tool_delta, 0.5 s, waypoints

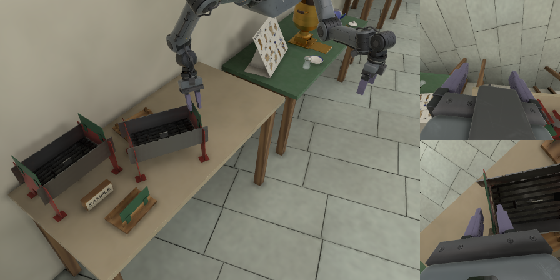R -72 936 1147, 14 93 -34, -92 0 -38, 32. L 660 866 1194, 0 100 0, -66 0 -75, 94. Base. Camera 1937, 0 71 71, 100 1 0

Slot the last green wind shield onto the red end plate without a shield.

R518500457500500500500 L500500500
